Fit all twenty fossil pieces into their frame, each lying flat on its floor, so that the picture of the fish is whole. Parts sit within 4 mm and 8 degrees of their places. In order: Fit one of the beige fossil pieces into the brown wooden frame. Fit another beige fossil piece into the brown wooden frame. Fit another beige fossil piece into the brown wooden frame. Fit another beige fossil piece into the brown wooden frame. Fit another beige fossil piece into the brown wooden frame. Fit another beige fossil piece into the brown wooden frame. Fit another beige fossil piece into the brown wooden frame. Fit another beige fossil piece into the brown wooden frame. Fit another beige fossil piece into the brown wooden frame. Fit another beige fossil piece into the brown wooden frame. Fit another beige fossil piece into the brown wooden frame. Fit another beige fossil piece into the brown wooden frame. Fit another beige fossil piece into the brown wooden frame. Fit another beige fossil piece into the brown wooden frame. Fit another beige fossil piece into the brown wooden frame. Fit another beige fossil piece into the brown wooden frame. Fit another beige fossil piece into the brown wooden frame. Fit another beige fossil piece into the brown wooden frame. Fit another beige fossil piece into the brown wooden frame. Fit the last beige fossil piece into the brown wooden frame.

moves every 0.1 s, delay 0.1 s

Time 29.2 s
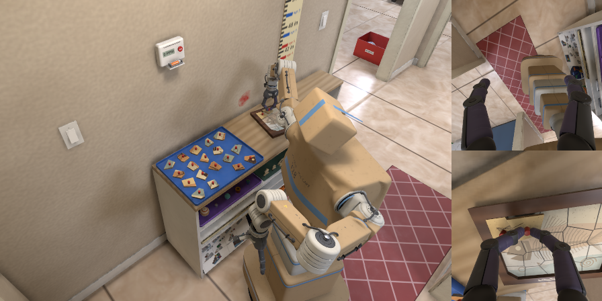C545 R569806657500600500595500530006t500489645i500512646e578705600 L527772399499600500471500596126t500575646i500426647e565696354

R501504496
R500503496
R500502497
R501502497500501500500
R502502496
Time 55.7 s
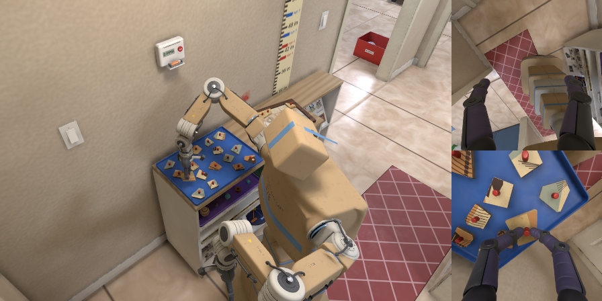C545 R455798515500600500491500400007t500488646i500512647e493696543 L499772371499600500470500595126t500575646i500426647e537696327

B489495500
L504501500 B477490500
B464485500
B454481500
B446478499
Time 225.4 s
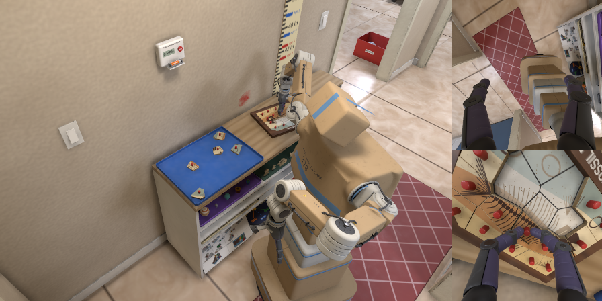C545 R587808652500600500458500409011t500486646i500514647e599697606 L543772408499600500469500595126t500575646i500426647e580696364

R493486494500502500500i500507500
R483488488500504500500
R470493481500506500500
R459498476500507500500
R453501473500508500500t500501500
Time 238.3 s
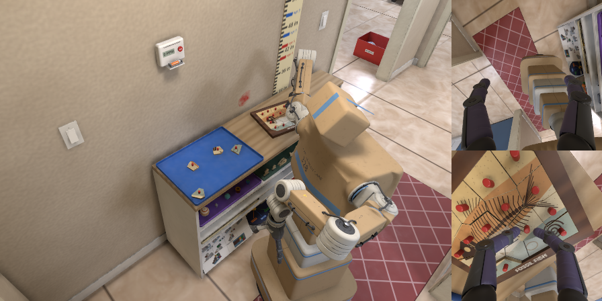C545 R606806649500600501598500479022t500480646i500519647e601692603 L543772408499600500469500595126t500575646i500426647e580696364

R472493479499504501500
R462498473500505501500
R456500468500506500500e477496500
R456500468500506500500
R456500468499506500500
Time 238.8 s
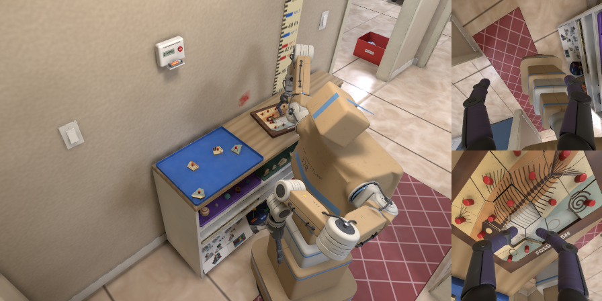C545 R589802638500600501596500472031t500476646i500524646e595684599 L542772408499600500469500595126t500575646i500426647e580696364

R455501468499506501500
R454501468499506501500
R454500468500506501500
R455500468500506500500
R455500468500506500500
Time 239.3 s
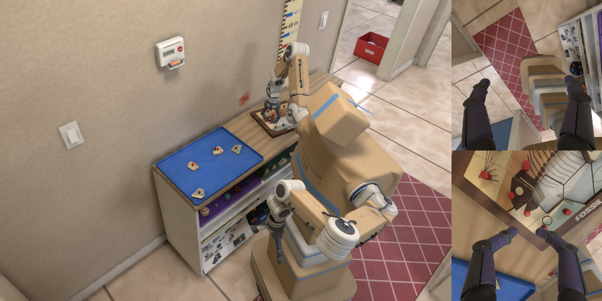C545 R565802622500600500592500462031t500476646i500524646e587680597 L543772408499600500469500595126t500575646i500426647e580696364

R454501468500506500500
R455500468500506501500
R454500468499506501500
R455500468499506501500
R455500468500506500500
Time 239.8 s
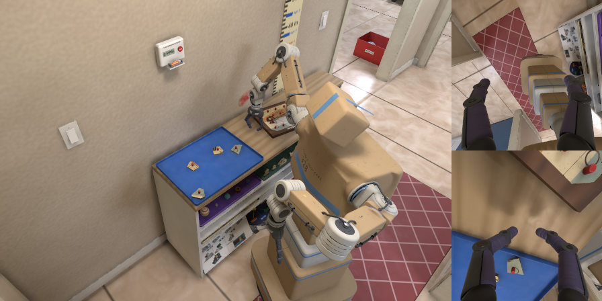C545 R540802606500600500588500452031t500476646i500524646e576683598 L542772408499600500469500595126t500575646i500426647e580696364

R454500467500506500500
R455500467500506500500
R456499467500506501500
R456499467500506501500e452525488
R455499467500506501500
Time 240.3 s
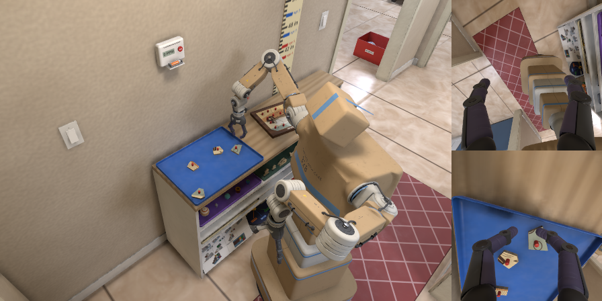C545 R516802591501600500582500443031t500476646i500524646e559693599 L542772408499600500469500595126t500575646i500426647e580696364

R456500467500506501500
R459502469499505501500
R470504475499503501500
R481504482499502501500
R492503490
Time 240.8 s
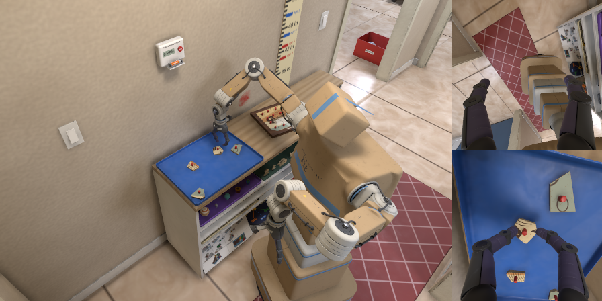C545 R494803577501600501576500434031t500476646i500524646e539697586 L542772408499600500469500595126t500575646i500426647e580696364

R499502496
hold
hold
hold
hold
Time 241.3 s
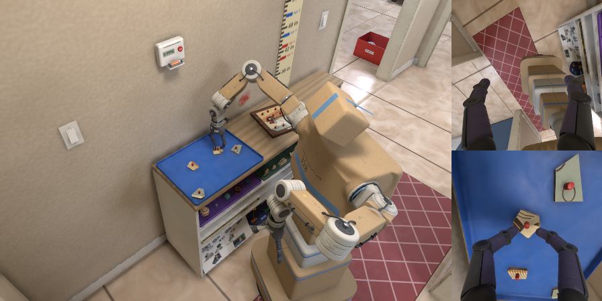C545 R491804574500600500575500434031t500476646i500524646e537697584 L543772408499600500469500595126t500575646i500426647e580696364

hold
R504505499t500505500i500495500
R504510499
R504513500t500505500i500495500
R503513499t500505500i500495500
R504509499t500505500i500495500
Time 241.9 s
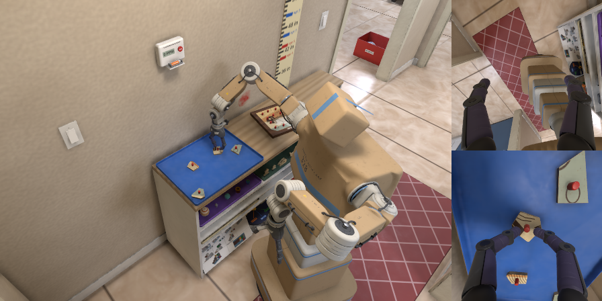C545 R491808575500600500575500434020t500482646i500519646e536699584 L542772408499600500469500595126t500575646i500426647e580696364

R504504499t500505500i500495500
Rt500505500i500495500
R503500498t500505500i500495500
Rt500501500i500499500
R503498499t500504498i500494497
R503494499t500508496i500487494
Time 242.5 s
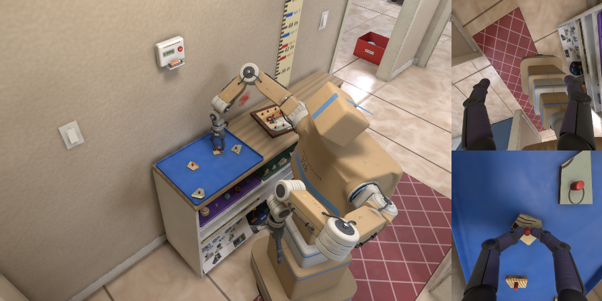C545 R491810574500600500575500434009t500488647i500514647e535701584 L543772408499600500469500595126t500575646i500426647e580696364

R504490499t500511495i500484493
R504489499
R504491499
R503495499
hold
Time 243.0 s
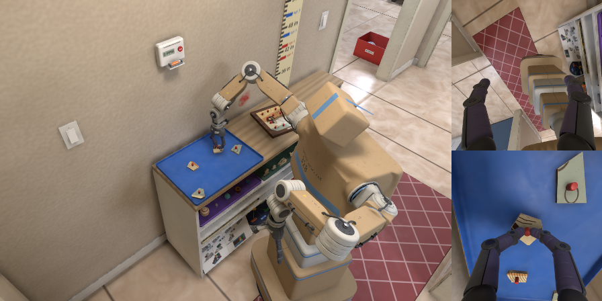C545 R491806575500600500575500434006t500489646i500512646e537699585 L543772408499600500469500595126t500575646i500426647e580696364

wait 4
R504499499
hold
hold
hold
R505495500
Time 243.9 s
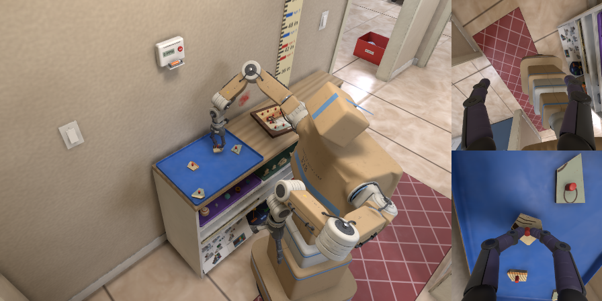C545 R491806575500600500575500434006t500489646i500512646e537698585 L542772408499600500469500595126t500575646i500426647e580696364

R509490503
R520485510500499500500
R532484518500498500500
R542487524500497500500
R547492528501497499500
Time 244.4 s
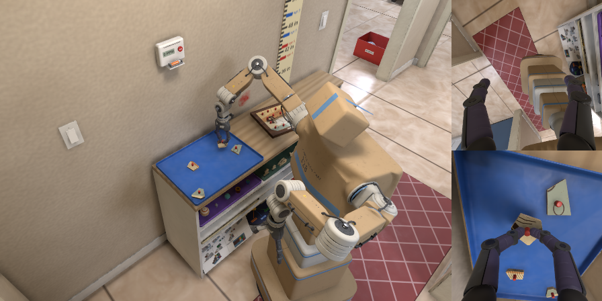C545 R499800580499600500577500436006t500489646i500512646e545696591 L542772408499600500469500595126t500575646i500426647e580696364

R549497529501497499500e531504521
R549499530501496499500e530498515
R549499530501496500500e528492508
R549500530501496499500
R549500530501496499500
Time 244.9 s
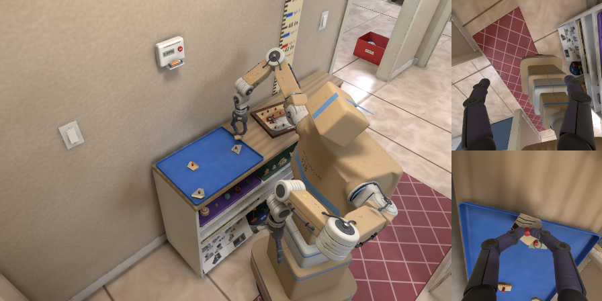C545 R522799595499600500580501441006t500489646i500512646e567692601 L543772408499600500469500595126t500575646i500426647e580696364

R548500530500496499500
R547500530500496500500
R547500530500496500500
R547500530501496499500
R547500530501496499500
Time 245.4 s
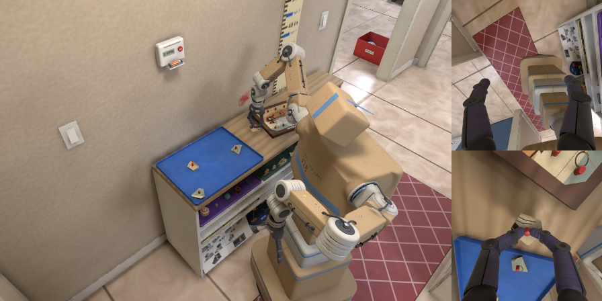C545 R546799611499600499584501446006t500489646i500512646e584683599 L543772408499600500469500595126t500575646i500426647e580696364

R547500529501496500500
R548500530500496500500
R548500529500496499500
R547500530501497499500
R544501527501497500500
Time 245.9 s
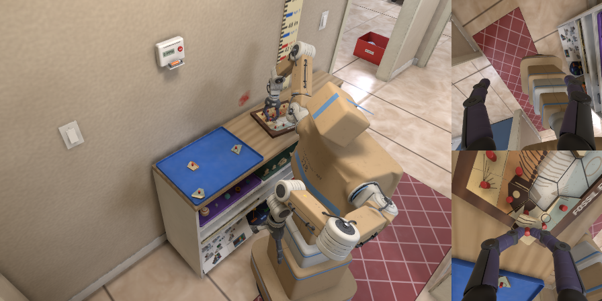C545 R570799627500600499588500452006t500489646i500512646e595681597 L543772408499600500469500595126t500575646i500426647e580696364

R538502523500497500500
R528503516
R516504509501498499500
R507504503
R504503500
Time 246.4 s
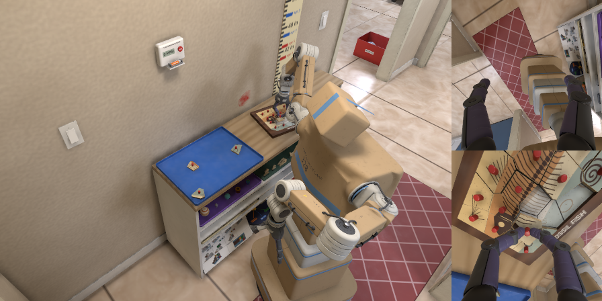C545 R584800636500600500590500456006t500489646i500512646e600683598 L543772408499600500469500595126t500575646i500426647e580696364

hold
hold
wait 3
R502502499
R502504499
R501506499
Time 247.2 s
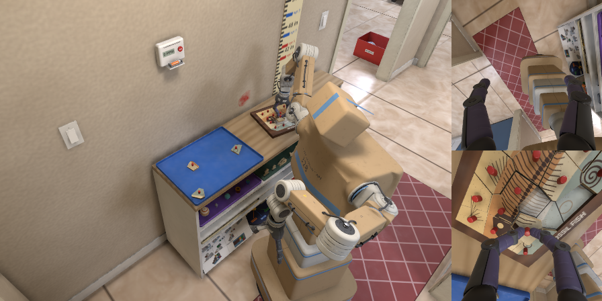C545 R584801636500600500590500456006t500489646i500512646e599684598 L543772408499600500469500595126t500575646i500426647e580696364

R501508500
R502508500
R503507499
hold
hold
